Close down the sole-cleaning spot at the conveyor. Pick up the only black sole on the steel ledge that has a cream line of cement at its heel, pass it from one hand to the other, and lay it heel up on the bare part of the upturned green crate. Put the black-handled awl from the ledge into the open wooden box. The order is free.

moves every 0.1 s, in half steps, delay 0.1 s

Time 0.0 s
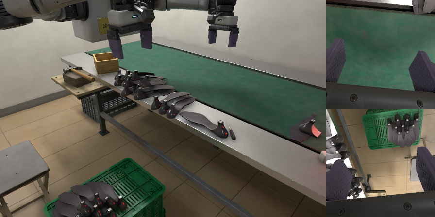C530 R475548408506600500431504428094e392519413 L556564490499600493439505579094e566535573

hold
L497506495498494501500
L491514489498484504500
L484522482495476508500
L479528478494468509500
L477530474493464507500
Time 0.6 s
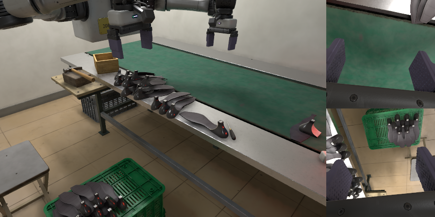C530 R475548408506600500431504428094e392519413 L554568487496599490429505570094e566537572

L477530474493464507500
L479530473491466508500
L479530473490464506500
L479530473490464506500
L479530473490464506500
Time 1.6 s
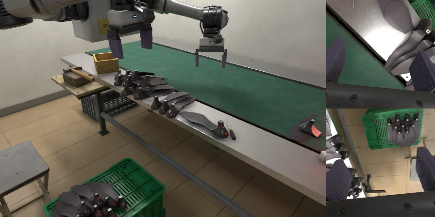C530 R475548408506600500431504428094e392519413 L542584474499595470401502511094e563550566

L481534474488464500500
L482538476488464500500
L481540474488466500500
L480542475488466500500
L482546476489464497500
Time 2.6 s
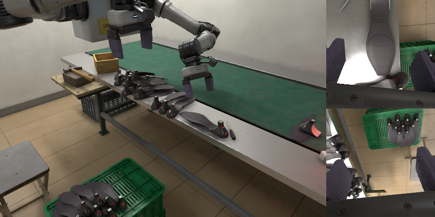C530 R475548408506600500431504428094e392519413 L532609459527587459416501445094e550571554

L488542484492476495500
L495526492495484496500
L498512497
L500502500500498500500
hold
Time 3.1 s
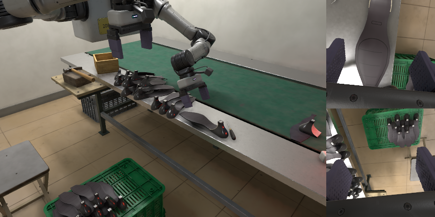C530 R475548408506600500431504428094e392519413 L531616457535585459424500435094e546576551

hold
L501516502
L503544505e496510505
L504566507
L503574505500500500460
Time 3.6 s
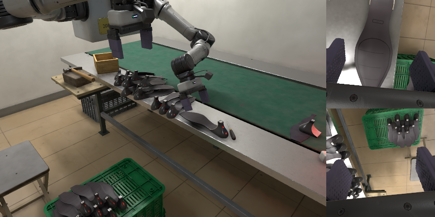C530 R475548408506600500431504428094e392519413 L531623458535585460424500435094e545578552

L500568504500502500460
L499554503500502500460
L501532502500500500460
L502512499500500500460
L500504500500500500490
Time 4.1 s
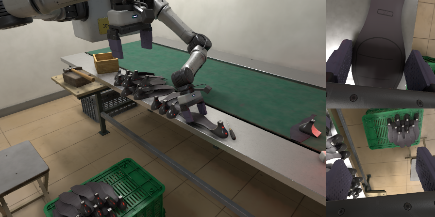C530 R475548408506600500431504428094e392519413 L531635459534585459424500436071e542583553

L500504500500500500490
L500502500500500500490
L500500500500500500490
L499498498500500500460
L499498498500500500490
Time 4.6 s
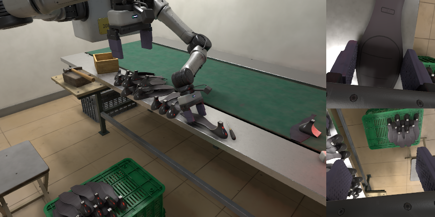C530 R475548408506600500431504428094e392519413 L531635459534585460424500435060e542583553

L500498500500500500490
L500500500500500500490
L502500499500500500490
L500500500500500500490
L500500500500500500490
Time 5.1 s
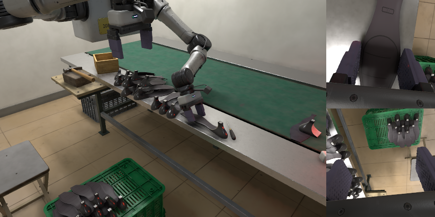C530 R475548408506600500431504428094e392519413 L531635458534585460424500435055e542583553

L500500500500500500490
L500500500500500500490
L500500500500500500490
L500500500500500500490
L500500500500500500490
L501492502
L503464505
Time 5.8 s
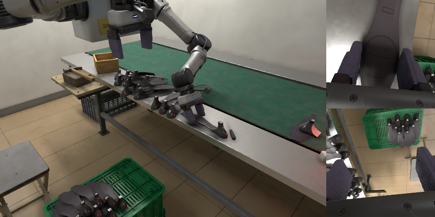C530 R475548408506600500431504428094e392519413 L531635459534585460424500435051e542583553

L508432509
L511404514
L512392519500502500500
L512388523500512500500e543444520
L515400528500522500500
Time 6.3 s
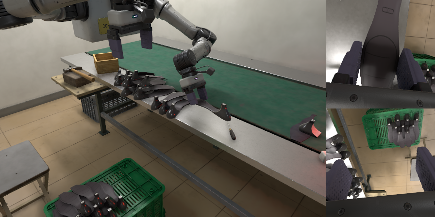C530 R475548408506600500431504428094e392519413 L533611463532585459421500438051e551573557

L516420530499532498500
R503500505500498500500 L515444531500538500500
R507498519496490498500 L512460528500540500500
R518496536493482493500 L512468528500538500500
R526496550491474489500 L512472528500538500500
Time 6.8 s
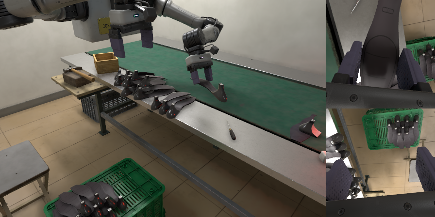C530 R476547412509600498436504423094e393519413 L537596471518585451406500467051e559562569

R530496559490470487460 L512472528500540500500
R530494564489468486460 L511472526498540501500
R530494564491466485460 L511472529498540501500
R532494563492466484500 L511472529500538500500
R532494563493468485500e517496501 L511472529499538498500
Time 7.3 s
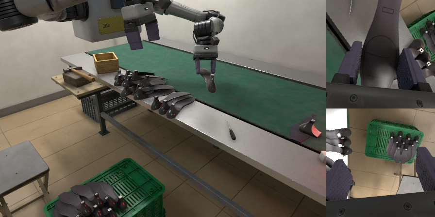C530 R483546427521598494459503409089e395519413 L540590477500585447400500499051e563557579

R532494563493468485460 L512472528500540500500
R531494565495468484500 L511472529498540501500
R531494565497468483500 L512472530498540501500
R531494565498468482500 L512474530500540500500
R531494565498468482500 L512472530500540500500
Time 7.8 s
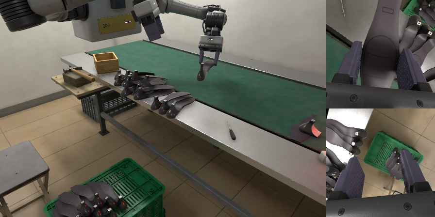C530 R493545446538592498490502400046e402520414 L543582486480585451408500539051e566550589

R531494565498468482500 L512472530500538500500
R531494565499468484500 L512472530500538500500
R529494566501466483500e529506505 L512472530500540500500
R529492566503466482500 L512472530500540500500
R529492566504468483500 L513472532500540500500
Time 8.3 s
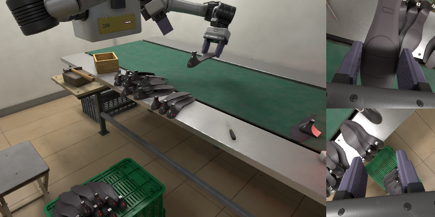C530 R500543461550586510518501402044e408522415 L546575493465585461425500566051e566547592

R533494569504468483500 L513472532500540500500e503482505
R540498572504468483500 L513474529500538500500
R551508572505472485500 L510478524500530500500
R561516568505478490500 L507482519498522501500
R559520550503488493500 L504492510500512500500
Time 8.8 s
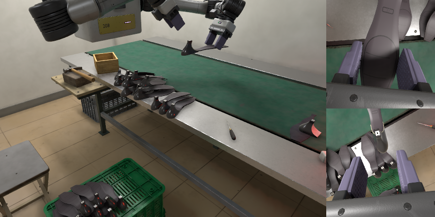C530 R511543480556578528544500410044e420527418 L549568501455585474450500587051e567543594

R546518533 L502498503
R525510513
R507504503500500500500
hold
hold
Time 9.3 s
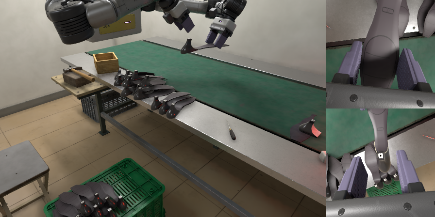C530 R519546486557577530547500412044e431530422 L549568502454585475453500588051e567543594

R510514508498502504500
R518530514495506510500
R523538519495506510500 L500500500498500501500
R523536514495504508460e528500515
R518534510498502504460
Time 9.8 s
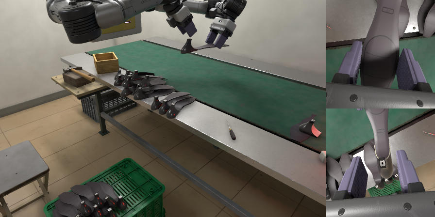C530 R523553489553581526544500410044e437530425 L549568502454585475453501588051e567543594

R514526508498502501460
R508518505500500500460
R504506502500500500466
hold
hold
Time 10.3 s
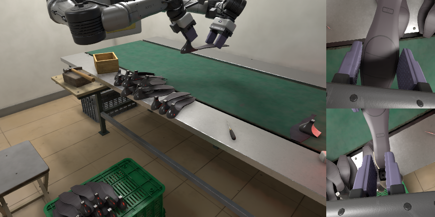C530 R525557490552582525544500410011e439532427 L549568502454585475453501588051e567543594

hold
L500500500501498502490
L500500500501498502490
L502498499500498500490
hold
hold
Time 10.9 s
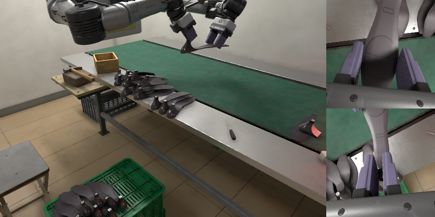C530 R525557490552581525544500410010e439532427 L549568502454585475453500588048e567543594

R500500500 L500500500
hold
hold
hold
L500500500500500500534
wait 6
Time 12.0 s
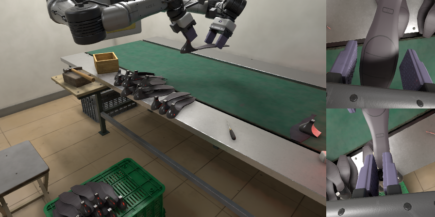C530 R525557490552582525544500410011e439532427 L549568502454585475453500588072e567543594

hold
hold
hold
L510488505
L527464514
L542454502500492500500
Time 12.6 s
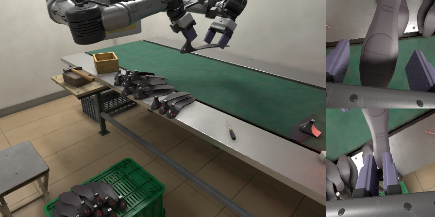C530 R525557490552582525544500410011e439532427 L551565503453585475453500588082e567542594

L548466475500480500500
R493506493500506500500 L540498442499470503460
R479516482500516500500 L522528418499466503460
R464528473500526500500 L510552407498462501460
R456538466500532500500 L504562404498460501461
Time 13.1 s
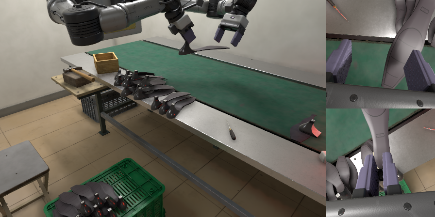C530 R522560487555582519534500406011e435533425 L560566488460584463432500573068e567542584

R452542464500536500500 L503564402498460501500
R451542462500538500500 L503564402498462501500
R451542460500538500500 L504564404497462499500e485518434
R451542460500538500500 L504570408497462499500e481522432
R450544461500538500500 L505572410497464499500
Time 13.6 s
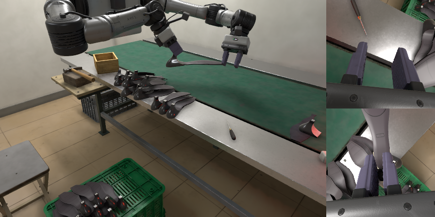C530 R509571477558581500500500400011e424539420 L561582463474583451411500546038e563548567

R448544462500538500500 L503576414497466499500
R450542461500536500500 L504578415497466499500
R450542461500536500500 L503584418497466499500
R450542461500538500500 L502588423497468499500
R448542462500538500500 L502588428497470499500
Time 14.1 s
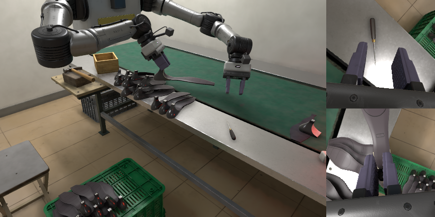C530 R495583466555581480467500406011e412547417 L562603441490582444402500518038e553557547

R449542463500538500500 L503580440500474500500
R448542462500538500500 L503566451499480498500
R448542462500538500500 L502544468499488498500
R449542463500538500500 L500522486499494498500
R449542463500538500500
